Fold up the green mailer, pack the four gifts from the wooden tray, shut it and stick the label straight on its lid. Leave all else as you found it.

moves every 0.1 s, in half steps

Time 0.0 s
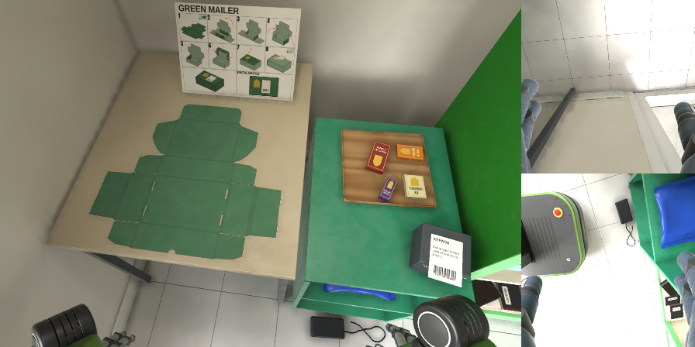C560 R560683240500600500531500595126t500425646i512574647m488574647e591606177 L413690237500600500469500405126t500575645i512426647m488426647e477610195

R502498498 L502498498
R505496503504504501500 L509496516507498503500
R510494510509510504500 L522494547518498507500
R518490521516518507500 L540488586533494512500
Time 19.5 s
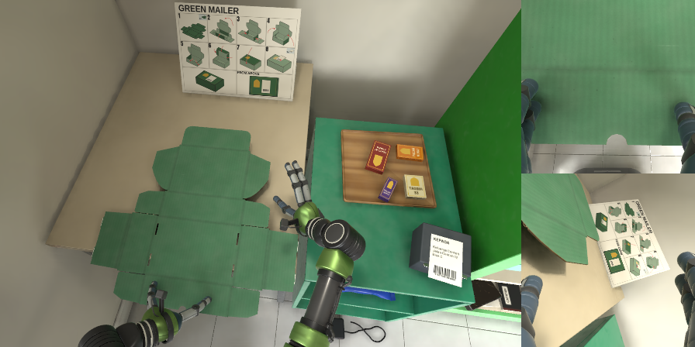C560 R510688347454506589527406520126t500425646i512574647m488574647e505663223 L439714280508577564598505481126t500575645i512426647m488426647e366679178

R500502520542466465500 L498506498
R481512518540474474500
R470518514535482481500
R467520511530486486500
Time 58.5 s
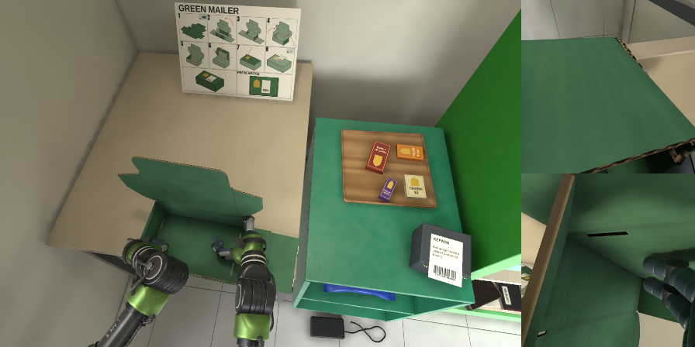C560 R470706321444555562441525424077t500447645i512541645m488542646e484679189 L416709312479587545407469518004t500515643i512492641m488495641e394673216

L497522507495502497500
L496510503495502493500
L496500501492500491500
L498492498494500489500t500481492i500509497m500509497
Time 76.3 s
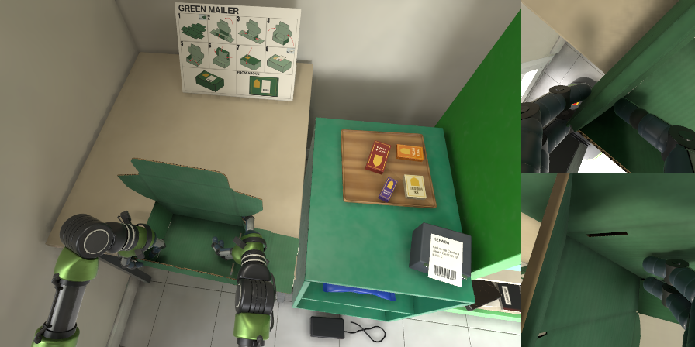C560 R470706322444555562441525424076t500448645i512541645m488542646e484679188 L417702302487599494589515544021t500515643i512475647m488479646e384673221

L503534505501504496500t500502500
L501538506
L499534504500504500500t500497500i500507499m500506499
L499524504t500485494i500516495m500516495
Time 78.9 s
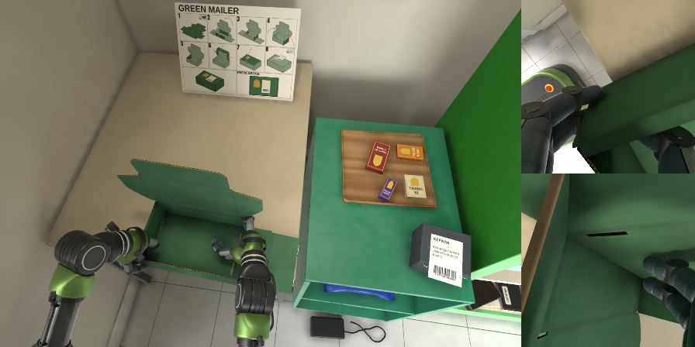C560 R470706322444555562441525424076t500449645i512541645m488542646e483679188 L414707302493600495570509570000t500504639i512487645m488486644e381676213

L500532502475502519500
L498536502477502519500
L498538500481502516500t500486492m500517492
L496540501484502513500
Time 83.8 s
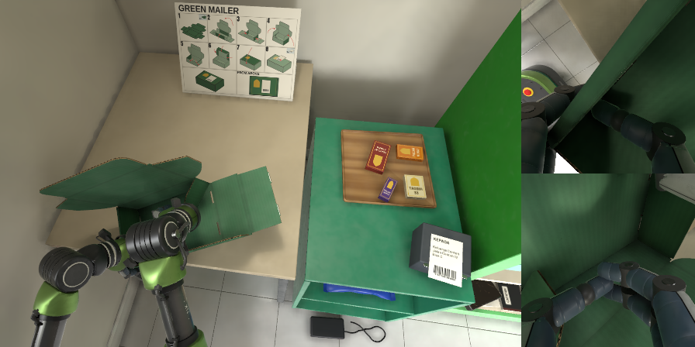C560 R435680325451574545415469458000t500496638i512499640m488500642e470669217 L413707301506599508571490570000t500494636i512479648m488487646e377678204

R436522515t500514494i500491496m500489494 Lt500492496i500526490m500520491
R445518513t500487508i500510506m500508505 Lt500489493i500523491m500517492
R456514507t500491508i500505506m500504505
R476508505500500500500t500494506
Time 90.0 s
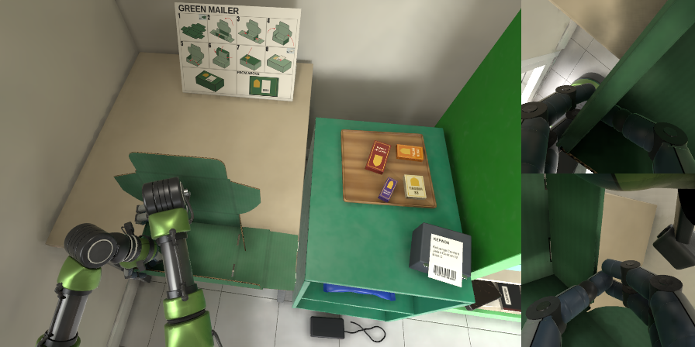C560 R416690325425566511433426488000t500496643i512503646m488503646e467656234 L417706295484598489590519540000t500496636i512480648m488488646e383675216

R497524496t500517490i500483491m500483491 L500498498t500487490i500516495m500512495
R495524497t500520485i500479487m500478487 Lt500485488i500519494m500514494
R495522497t500517488i500479488m500478488 Lt500483486i500521492m500516492
Rt500515490
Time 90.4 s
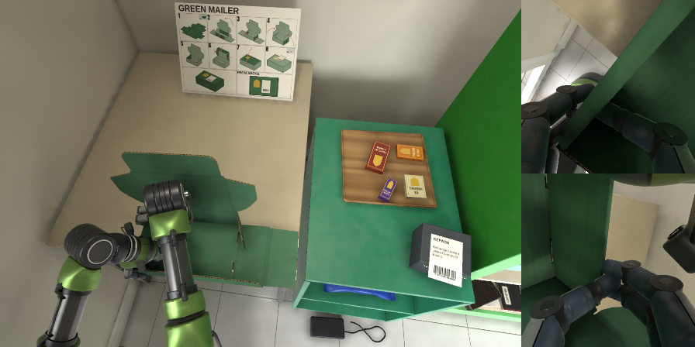C560 R416692325425565512434426488000t500503639i512503645m488500645e467657234 L417706295484598489590519540000t500495636i512480648m488488646e383675216

R499518496t500514491 Lt500482486i500522492m500517492
Ri500478488
R501518496
Rt500514491
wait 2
R503516495
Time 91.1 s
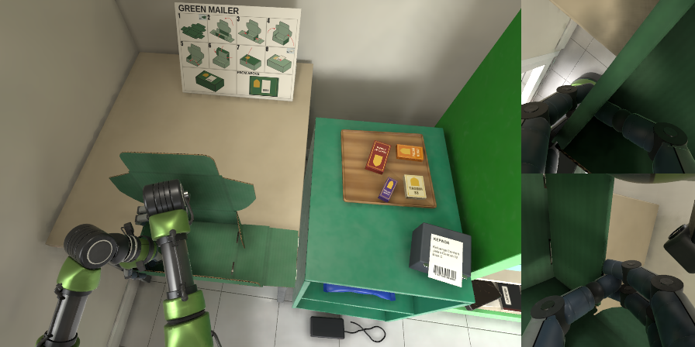C560 R416692325425565512434426488000t500504639i512503645m488500645e467656234 L416706295484598489590519540000t500495636i512480648m488488646e383675216

R507514495 L502498500
R509510494
R511506494 L500500500
R507498495 L500498500
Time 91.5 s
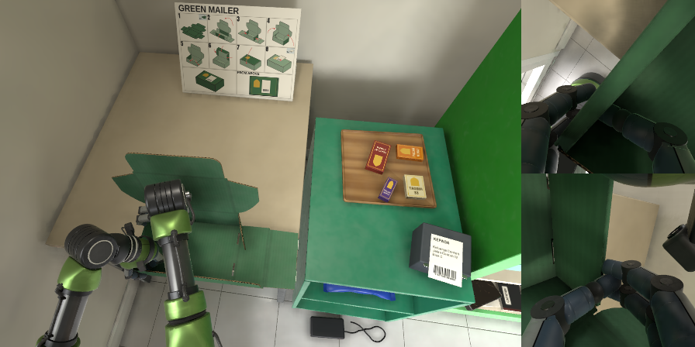C560 R417692325425565511434426488000t500503639i512503645m488499645e467657234 L417707295484598489590519540000t500495636i512480648m488488646e383675216

R507492495
R505486495t500515490
R507482496
R507482496
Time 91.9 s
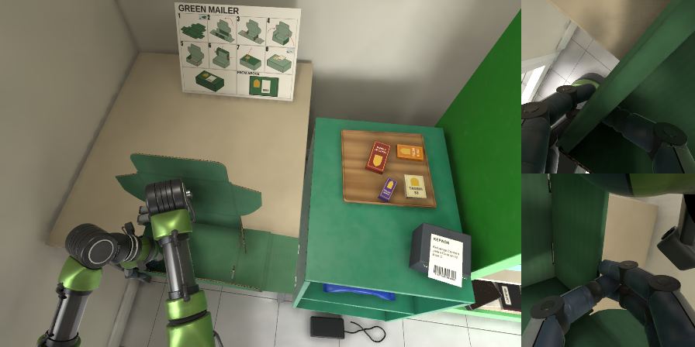C560 R417690325426566511433426489000t500502639i512500645m488499645e467657234 L417707295484598489590519540000t500495636i512480648m488488646e383675216

R507488496i500481489
Ri500482489m500483489 Lt500484486i500520493m500515493
Lt500489493i500514496m500511496
Rt500514492i500484491m500485491
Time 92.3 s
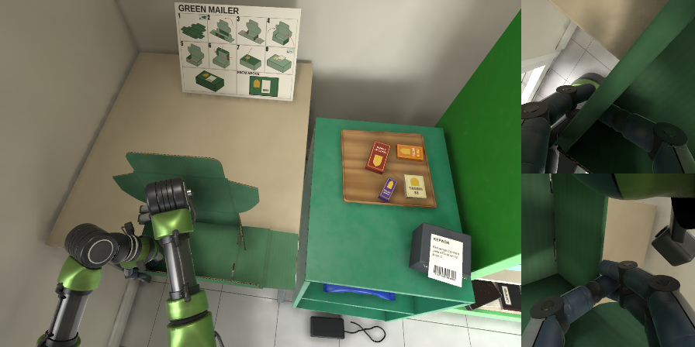C560 R418689324426566511433426489000t500502640i512500644m488498645e468657234 L417707295484598489590519540000t500495636i512480648m488488646e383675216

Rt500508495i500489494m500490494
Rt500502498i500494497m500495497
Rt500497501i500499499m500500499
Rt500492504i500503502m500504502
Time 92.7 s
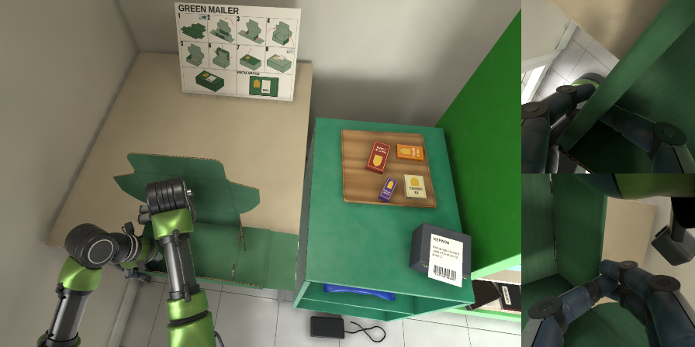C560 R418689324426566511433426489000t500500640i512500645m488499645e468657234 L417707295484598489590519540000t500495636i512480649m488488647e383675216

R496500499t500492504m500504502
R494504499t500492503i500502501
R494508499i500502500m500503501
R498512498
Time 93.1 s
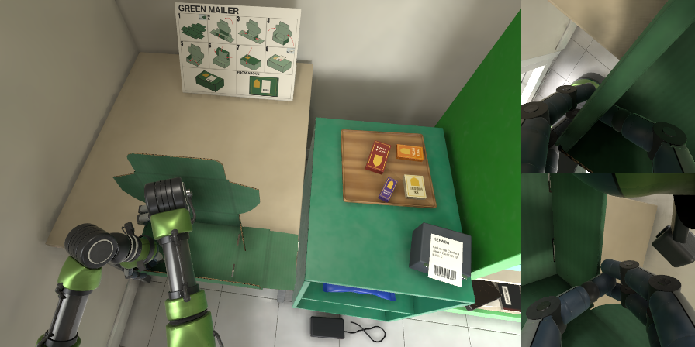C560 R418690325426566511433426489000t500498641i512502646m488501646e467657234 L417707295484598489590519540000t500495636i512480649m488488647e383675216

R500516498 L500500498
R502518498m500504501 L500502498
R504522497t500498501i500497499m500498499 L500504498
R504526497t500507496i500488494m500489494 L500504498
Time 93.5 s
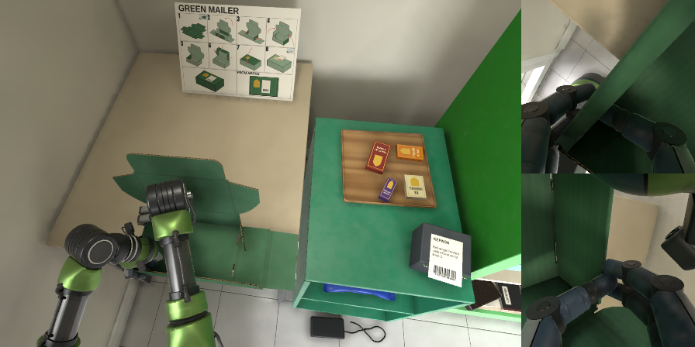C560 R418691325425565511434426488000t500500639i512504646m488502646e468657233 L417707295484598489590519540000t500495636i512480649m488488647e383675216

R504530497t500515490i500479488m500480488 L500506498t500487490i500517495m500513494
R504532497t500515490i500477487m500480488 L500508498t500485488i500519494m500516493
R503534495498500498500t500514492 L500510498t500483486i500522493m500518492
R503534495 L500510498i500522492
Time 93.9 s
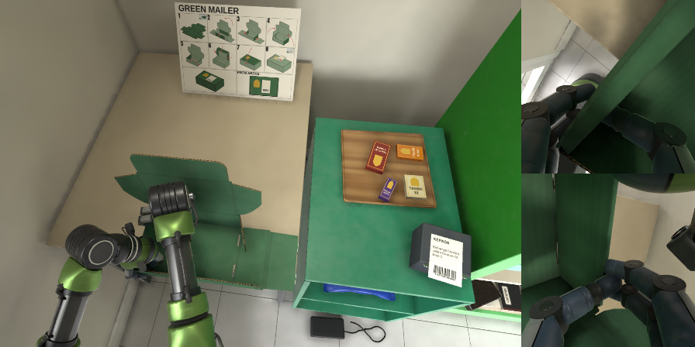C560 R418692325425565512434426488000t500504637i512504645m488500644e468657234 L417707295484598490590519540000t500495636i512480648m488488647e383675216

R503536495 L500512498t500484487
Rm500480489
Rt500513493i500475488m500479489
R501534496
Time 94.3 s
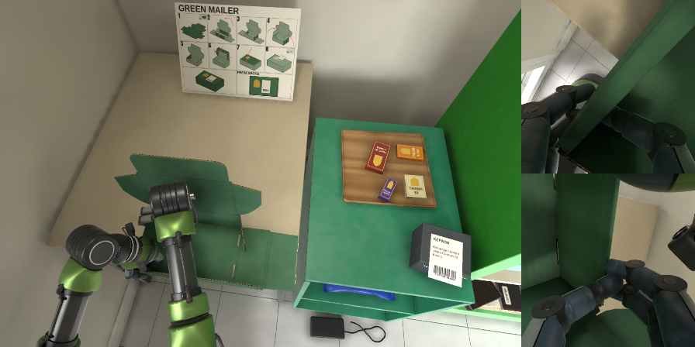C560 R418693325424564512435425487000t500505638i512506645m488501645e468657234 L417707295483598490589519540000t500495635i512480648m488488647e383674217

hold
Rt500512492
Rm500478488
R501532496
R501526496 L498508498
R501518496 L498504498
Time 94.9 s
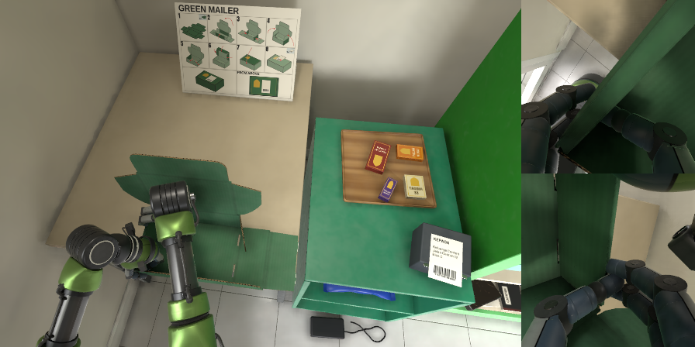C560 R418692325424565511434425488000t500506638i512506646m488502645e468657234 L417707295483598490589519540000t500495636i512480648m488488647e383675217

R501508496 L498500498
R501498496 L498498498t500483487
R501490496
R503486495t500512491
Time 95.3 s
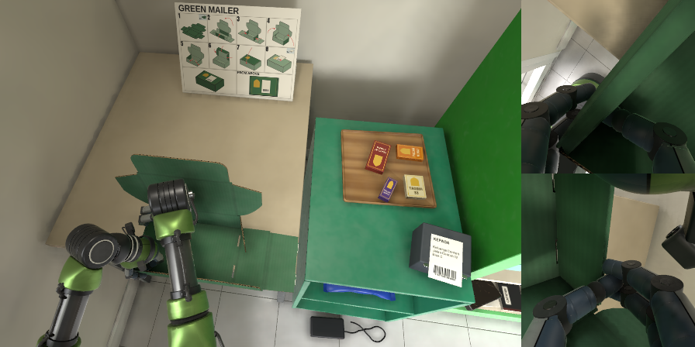C560 R418691325425565511434426489000t500505639i512502646m488499645e468657234 L417707295483598489589520540000t500495636i512480648m488488647e383675216

R503486495t500513491 L500498498
Lt500484488i500519494m500516493
R504500497 Lt500482486i500521493m500518492
R502510498t500508495i500487492m500488493 L502502498t500484487i500519494m500516493
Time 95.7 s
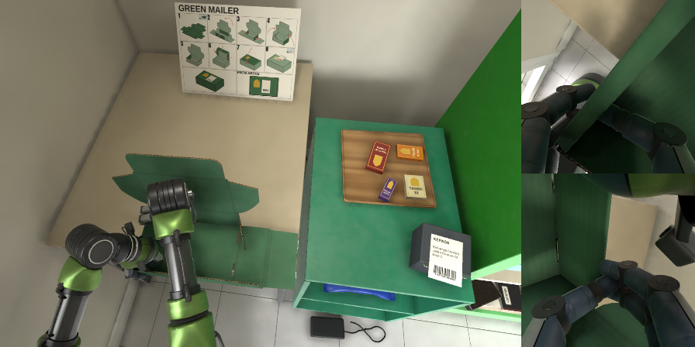C560 R418690324425566511433426489000t500504639i512500645m488499645e468657234 L417707295484598489590519540000t500495636i512480648m488488647e383675216

R502520498t500503498i500492495m500493496 L500504498t500489492i500515496m500511495
R504526497t500498501i500494498m500495498 L500506498t500489493
R504532497t500493503i500498500m500499500 L500510498t500488491i500516495m500513494
R504538497t500490504i500499500m500501501 L502512498t500486490i500519494m500515494
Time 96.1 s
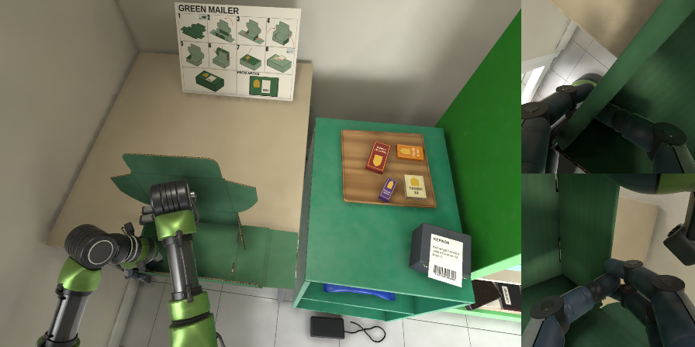C560 R419691325425565511434426488000t500503639i512505647m488500646e468657234 L416707295484598490590519540000t500495636i512479649m488488647e383675216

R501542496i500497500m500501501 L502516498t500484488i500521493m500518493
R499544496t500492503i500494499 L502518498t500484487i500523492m500519492
R497544495t500501500i500486496m500491497 L502520498
R496542493t500514493i500474490m500479490 Lt500492497i500530486m500523488
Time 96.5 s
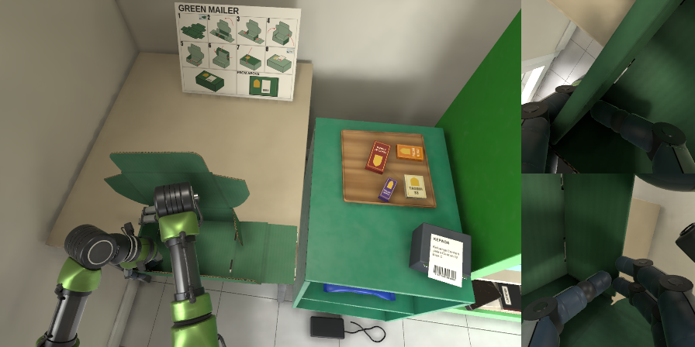C560 R420693325424564512435425488001t500495642i512516650m488511650e469657234 L416707295484598490589519541000t500493634i512479649m488487647e383674216

R496542493t500523486i500464483m500469483 L504522497
R496544493t500520487i500464482m500468482
Rt500511493
Rt500501500i500471487m500476487
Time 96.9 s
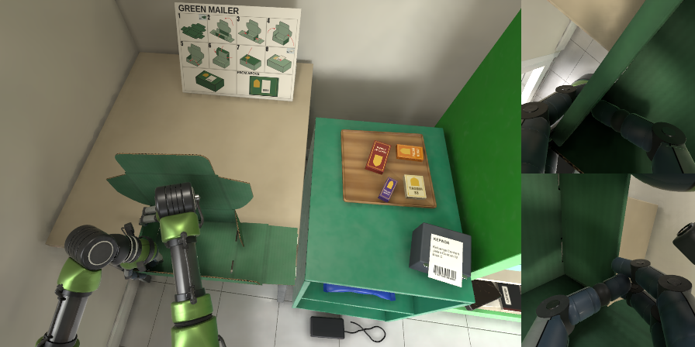C560 R419693325423563512436424487000t500511634i512512648m488507648e469657234 L416707295484598490589519541000t500494635i512479648m488488646e383674217

Rt500495504i500476491m500481491
Rt500491506i500481493m500486494
Rt500486508i500486496m500491497
Rt500485509i500487497m500492498
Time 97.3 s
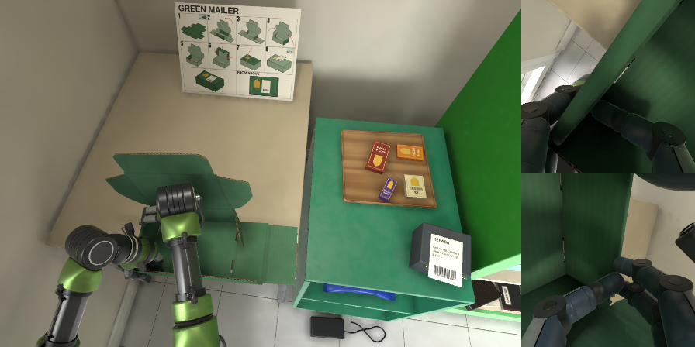C560 R420693325423563512436424488000t500502640i512515649m488511649e469657234 L416707295484598490589519541000t500494635i512479648m488487646e383675217

Rm500491497
R495532493t500497502i500481495m500486495 L502518498
R496518493t500502499i500479493m500483493 L502512498i500527488m500521490
R496504493t500504499i500478493m500482493 L502506498t500496499i500513496m500510497
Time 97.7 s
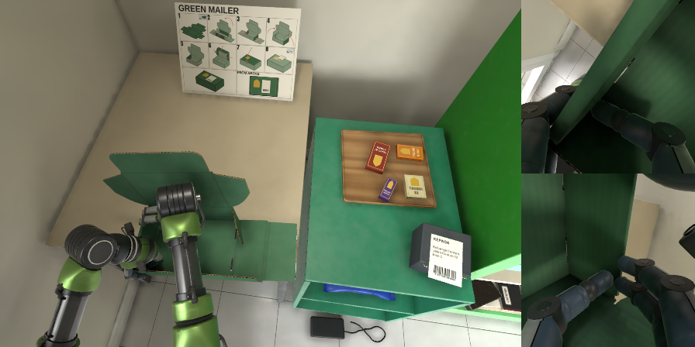C560 R420693325423563512436424488001t500497643i512517650m488512650e469657233 L417707295484598490589519541000t500494636i512479648m488488646e383675217

R498490492t500504499i500478493m500482493 L502502498t500500499i500499500m500499500
R502478491t500500501i500483495m500487495 L499500496t500501500i500498500m500498500
R509468492 L495498497t500503500i500497500m500497500
R520464490502500498500t500496501i500494497m500497498 L493496495t500504501i500497500m500496500
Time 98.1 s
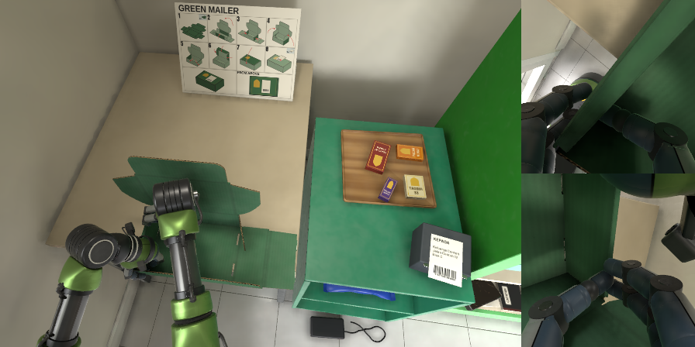C560 R421690324425565511434426489000t500496644i512504647m488503647e469658233 L416707295484598489589519540000t500496636i512476649m488485646e383675216

R538462488t500490501i500506499m500507499 L493494493t500519506i500493499m500490500
R564464481501508504500t500484501i500515499m500515499 L493494493t500534508i500486498m500479500
R585462475498522509500t500484501i500516500m500516500 L493494493t500543508i500481498m500474500
R598464468493542518500m500513501 L493488495t500535504i500483499m500478500
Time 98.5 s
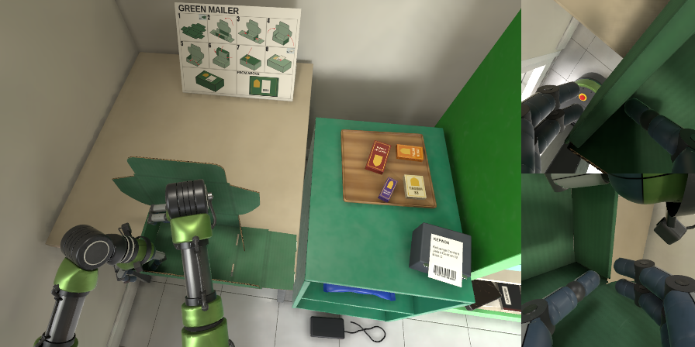C560 R431683322424563516435424494018t500481645i512516646m488516646e473660231 L415706295484598489590519540051t500531645i512461647m488464647e382675215

R598466462487562525500m500507500 L493476495t500520501i500491499m500487499
R598470458482576530500m500503500 L493460495t500508500
R594472459478582533500 L495446497m500499500
R592472459479584537500 L497428496
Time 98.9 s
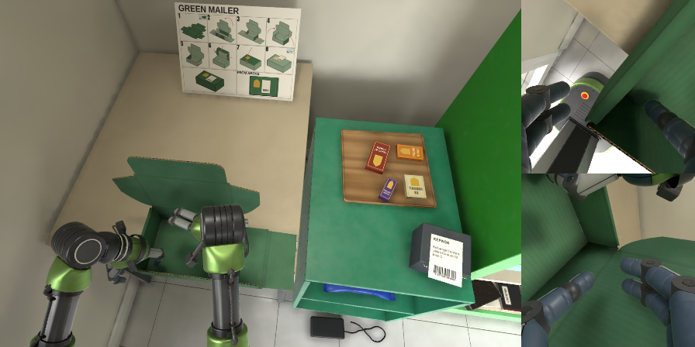C560 R448678316427554543453416526025t500478645i512520646m488520647e481668220 L414699294484598489590519540072t500545645i512456647m488456646e382675216

R592474459480584541500 L502412500
R588476462478582545500 L523416512503500495500
R585482467475580548500 L553438528506498491500
R576490474468576553500 L580462543511498484500
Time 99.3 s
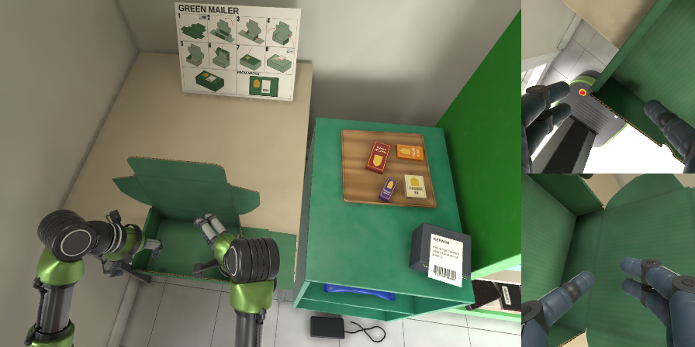C560 R462674311442544568494414551025t500478645i512520646m488520647e485674207 L419687297487599491590515541072t500545645i512455647m488456647e385672222

R569500480462572556500 L596482550513496481500
R563510487455564560500 L596502550513496481500
R557516491451558563500 L589524547513496483500
R554520495449552563500 L571552537510498488500
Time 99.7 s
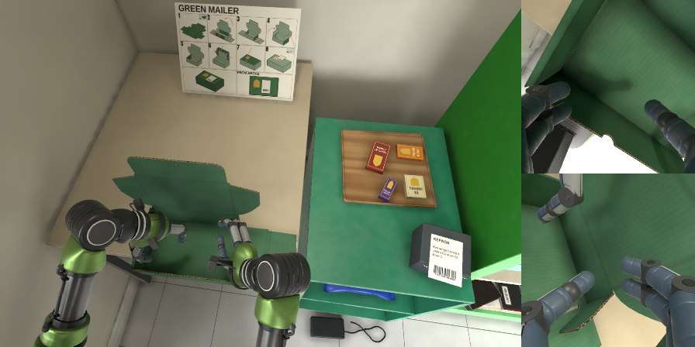C560 R472675309453544576537431563025t500478645i512520646m488520647e488676201 L433687305496600497590505543072t500545645i512455647m488456647e390669227

R552522496449550561500 L547580523507498493500
R553522498451548559500 L529598511i500501500
R552520496451548559500 L520606506
R550522496453550558500 L513594502502500498500
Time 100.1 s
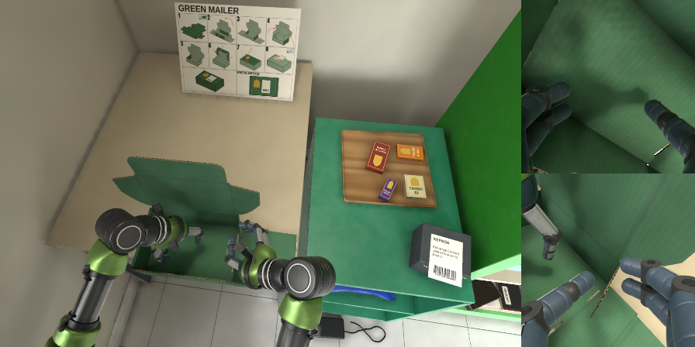C560 R481679309458551575573470562025t500478645i512520646m488520647e492675201 L440701308499600499590501544071t500545645i512456647m488456647e390670225

R550522496455552558500 L506570501
R550524496456554556500 L502548498
R550522496456556556500 L498532498
R550524496460556553500 L498520498
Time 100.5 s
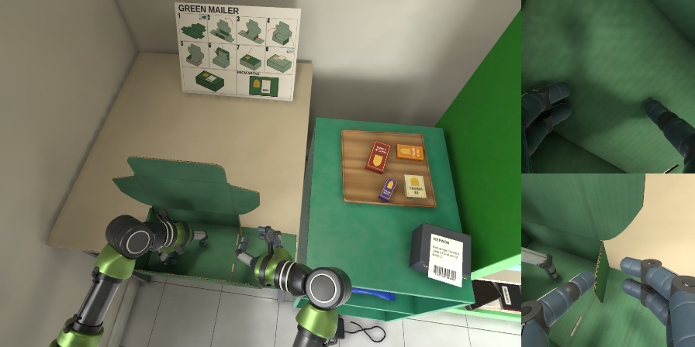C560 R491683308463559572593516534025t500478645i512520646m488520647e493676198 L441710308500600500590500544072t500545645i512456646m488456646e390671224

R546528497464556552500 L498520498
R536536499473544540500
R522542500483528526500
R508536500 Lt500501501i500501501
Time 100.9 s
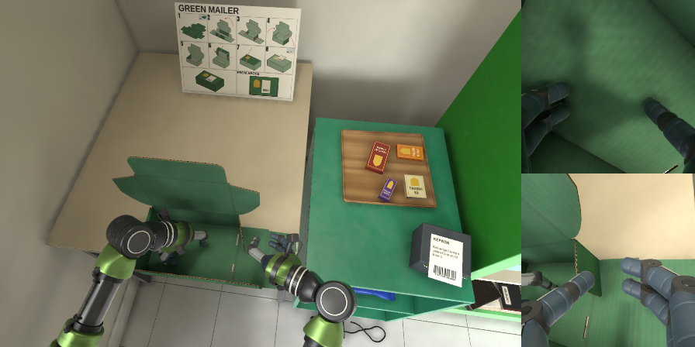C560 R497689308467562571591540508025t500478645i512520646m488520647e493677194 L441710309499600500590500544072t500544645i512455646m488455646e390670224

R502522500498506502500 Lt500502501m500501501
Li500502501
Lm500502501
hold
Lt500503500i500503501
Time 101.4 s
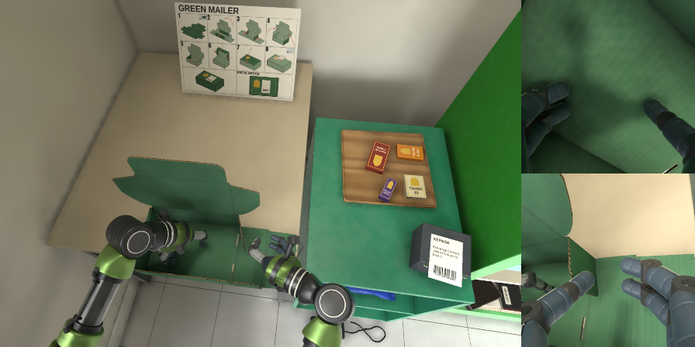C560 R497691308468562572591540506025t500478645i512520646m488520647e492677193 L441710309500600500590500544072t500544645i512455646m488455646e390671224

hold
Lm500502501
R496500503 Lt500503500
Lm500502501
Lt500504500i500503501
Lt500504501
Lm500503502
hold
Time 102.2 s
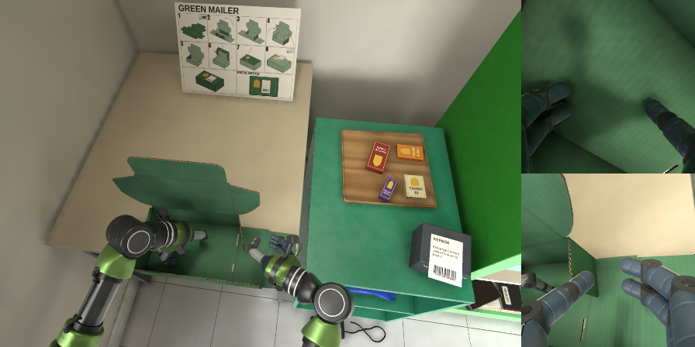C560 R497691308468562572591540506025t500478645i512520646m488520647e492677194 L441710309499600500590501544072t500545646i512456647m488456647e390670224

Li500503501
R499504504 Lt500504500i500503501
R496520513498500500500 L497524496m500502501
R493540524496502501500 L497526496
R487562535494504501500 L497528496
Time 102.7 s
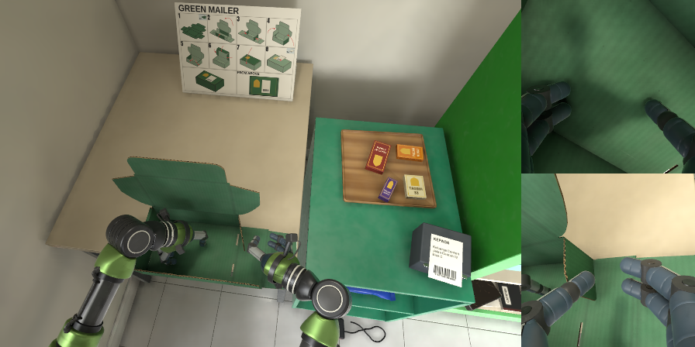C560 R496695310468563571591540506025t500478645i512520646m488520647e493677195 L441710309499600500590501544072t500545646i512456647m488456647e390670224

R478570535494506499500
R458556515492512500500 Lm500502500
R435532493492516500500
R419512482490522502500 Li500504500
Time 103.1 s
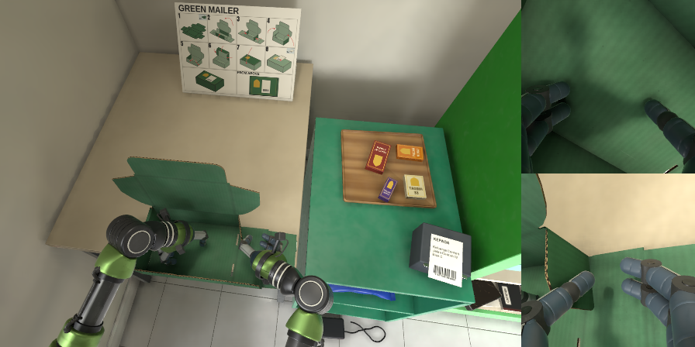C560 R489703313473566570591540498025t500478645i512520646m488520647e490677194 L441710309499600500590501544072t500545646i512455647m488456647e390670224

R412502487490526502500 L495528497
R413500505490524502500
R419500524492522502500
R435500542492518502500t500500501
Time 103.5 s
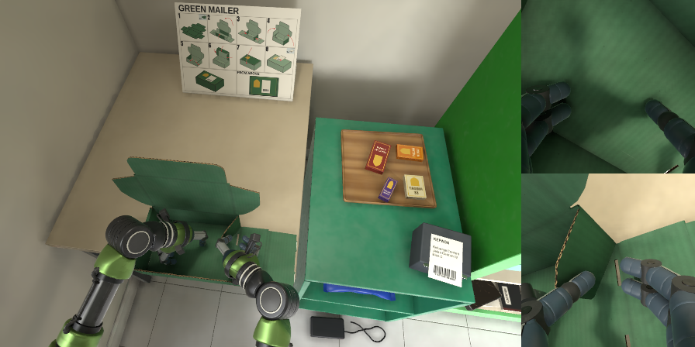C560 R475704313482570569590541483025t500479645i512520646m488520647e485679187 L441710309499600500590500544072t500546645i512456646m488456646e390670224

R449498551494514501500 Lm500502501
R461496551496510501500
R471494540496508501500
R485486519498504500500
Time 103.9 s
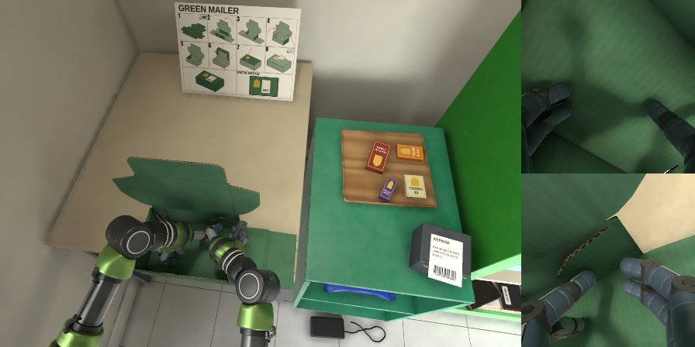C560 R469703321486572568588540476024t500479646i512520646m488520647e484678193 L441710309499600500590500544072t500545645i512456646m488456646e390671224

R499470496498496500500
R511444475500486500500t500499500
R522424459498478500500
R535420440496476501500t500499500
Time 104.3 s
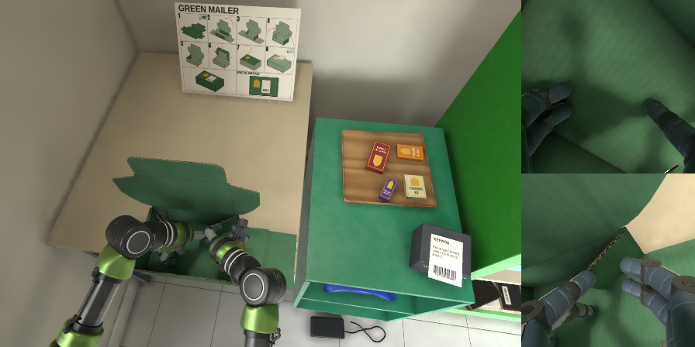C560 R470696318482572567589540481025t500479646i512520646m488520647e485678193 L441710309500600500590500544072t500546645i512456646m488456646e390671224

R545432422490476502500
R561460396486480503500 Lt500502500
R571484378482484504500
R579502366478488502500 Li500504501
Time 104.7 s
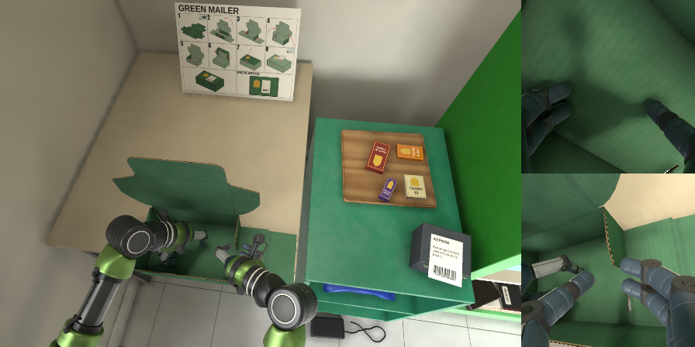C560 R481687299473576559591541490025t500478646i512520646m488520647e487679188 L441710309499600500590501544072t500545645i512456646m488456646e390670224

R580506362476490503500
R580508362476490503500 Lm500502502
R571520376476490503500
R545550420478490502500
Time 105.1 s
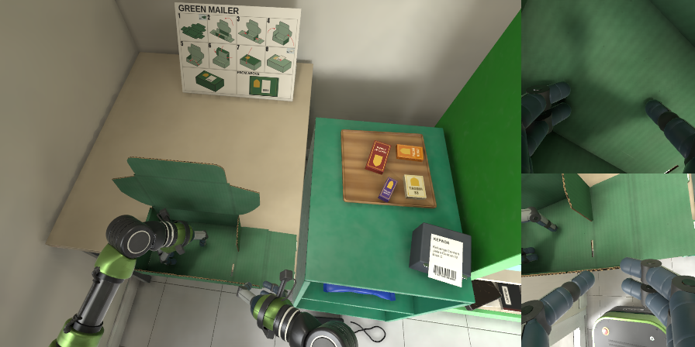C560 R493689277468582548591541489025t500478646i512520646m488520647e486680180 L441710309499600500590501544072t500545645i512456647m488456647e390670224

R517576472480492502500
R494588520482492502500 Li500504501
R485576548484494501500 Lt500502501
R486548570488494500500
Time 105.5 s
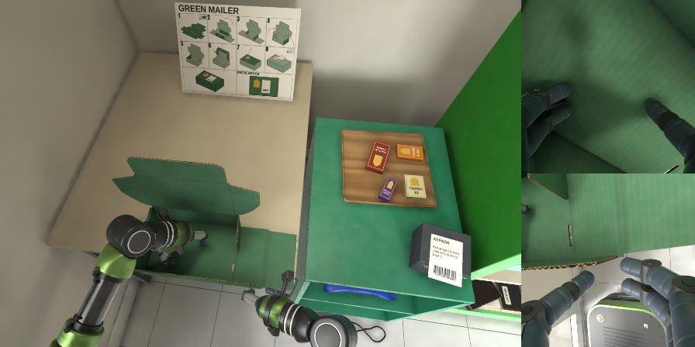C560 R493702279465586538590541489025t500478646i512520646m488520647e487679182 L441710309499600500590501544072t500545645i512456647m488456647e390670225

R484522581490496500500
R474506585490496500500
R459500582488494500500 Lm500502501
R440500569486494501500
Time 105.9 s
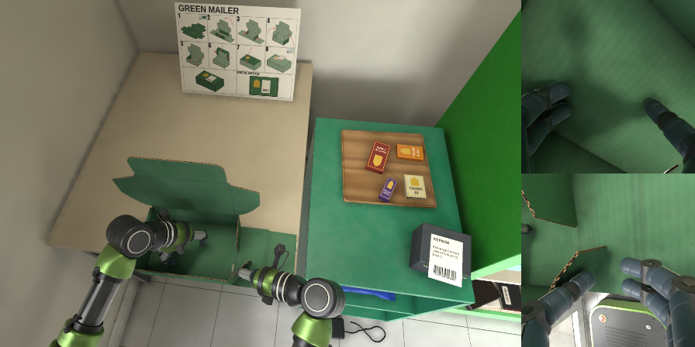C560 R488703292464588531591541489025t500478646i512520646m488520647e491677194 L441710309499600500590501544072t500545646i512456647m488456647e390670224

R427500553484492501500
R416500529482492502500
R416498509480492502500
R424500487482494502500
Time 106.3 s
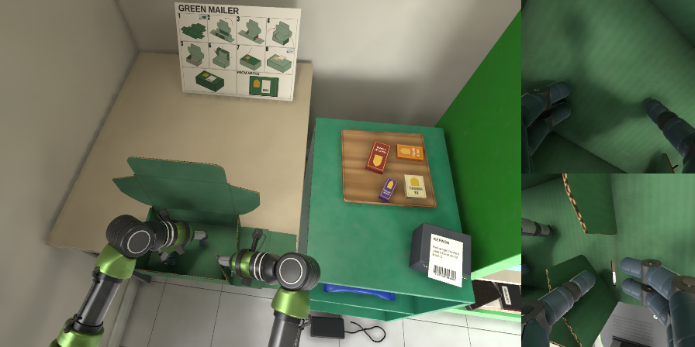C560 R475703297462590520591540489025t500478646i512520646m488520647e490675202 L441710309499600500590501544072t500545646i512456647m488456647e390670224

R438500476484494503500
R449500467488494502500t500500499
R462496473490496502500t500494499i500506500m500506500 Lt500502500m500502500
R476490484t500483499i500514500m500514500 Li500505500
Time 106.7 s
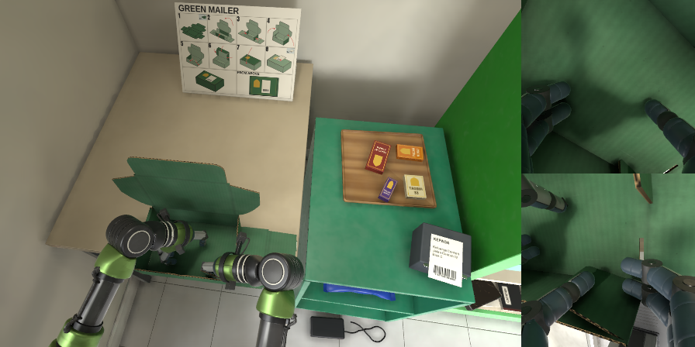C560 R467703292461591513591540489029t500476645i512522646m488523647e488676201 L441710309499600500590501544072t500545646i512456647m488456647e390670224

R496476499500500500500t500477499i500517500m500517500
R509446506510504500500t500479499m500516500 Lt500502500
R520420508518508498500m500512500
R520414506520508498500t500495500m500504500
